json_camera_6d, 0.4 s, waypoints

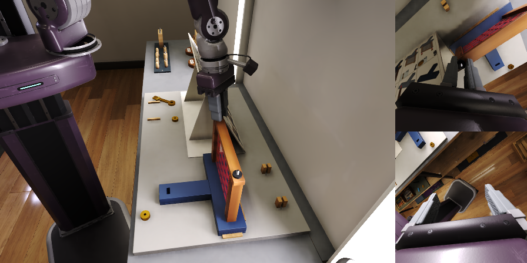R -468 72 350, 42 64 64, -27 76 -59, 94. L 58 -48 648, 13 82 55, -61 51 -61, 18. Base. Camera 602, 1 -77 -64
{"right": {"position": [-0.468, 0.072, 0.350], "rotation": [0.863, -0.074, -0.499, -0.275, 0.761, -0.588], "gripper": 0.094}, "left": {"position": [0.058, -0.048, 0.648], "rotation": [0.778, 0.261, -0.571, -0.614, 0.506, -0.606], "gripper": 0.018}, "base": [0.000, 0.000, 0.000]}

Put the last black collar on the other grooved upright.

{"right": {"position": [-0.468, 0.072, 0.350], "rotation": [0.863, -0.075, -0.500, -0.275, 0.761, -0.588], "gripper": 0.094}, "left": {"position": [0.058, -0.048, 0.648], "rotation": [0.778, 0.260, -0.572, -0.614, 0.506, -0.606], "gripper": 0.038}, "base": [0.000, 0.000, 0.000]}
